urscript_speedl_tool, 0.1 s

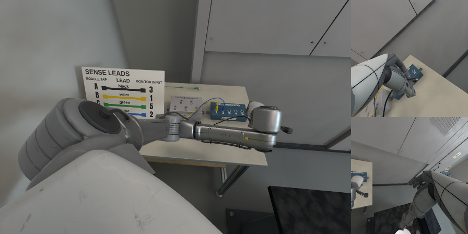R 450 148 161, 0 100 0, 72 0 70, 104, tips 9 -10 133, 25 112 135, 7 113 135, -11 113 131. L 342 562 438, 3 98 19, -32 19 -93, 0, tips 18 -39 122, 20 -60 123, 7 -49 67, -11 -47 60. Base. Head 46 51. Camera 706, 0 77 63, 100 0 0

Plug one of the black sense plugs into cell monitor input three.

speedl(in_tool([0.003, 0.000, 0.000, 0.00, 0.00, 0.00]), a=5) # right
rq_move(0) # right
set_thumb([0.000, 0.000, 0.000]) # right
set_index([0.000, 0.000, 0.000]) # right
set_middle([0.000, 0.000, 0.000]) # right
set_ring([0.000, 0.000, 0.000]) # right
speedl(in_tool([-0.104, -0.097, 0.003, 0.04, -0.78, 0.46]), a=5) # left
rq_move(255) # left
set_thumb([-0.005, 0.015, 0.010]) # left
set_index([-0.003, -0.008, 0.009]) # left
set_middle([0.000, 0.000, 0.000]) # left
set_ring([0.000, 0.000, 0.000]) # left
set_base([0.000, 0.000, 0.00])
set_head([0.00, 0.00])
